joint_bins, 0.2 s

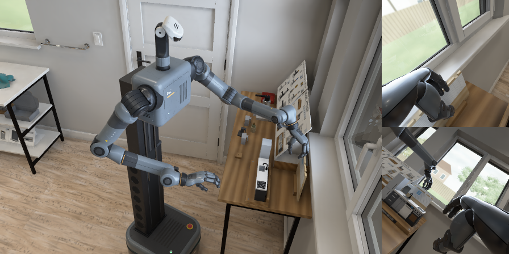R joints -35 26 -30 114 -12 12 16, 399 -109 1034, 61 36 -71, 61 36 71, 63, tips 17 7 124, 27 86 125, 6 86 125, -16 86 121. L joints 28 34 -19 82 40 -60 20, 686 268 1095, 0 -21 -98, -100 5 -1, 33, tips 17 -21 124, 26 -71 125, 6 -71 124, -15 -72 121. Torso joints 904. Base. Camera 885 -1121 2240, -41 68 -61, 85 53 2

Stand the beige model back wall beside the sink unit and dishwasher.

128 128 128 128 128 128 128 167 128 128 128 128 128 128 128 128 128 128 128 128 136 121 130 116 109 129 155 73 128 126 128 128 129 128 128 129 128 128 128 128 128 128 128 128
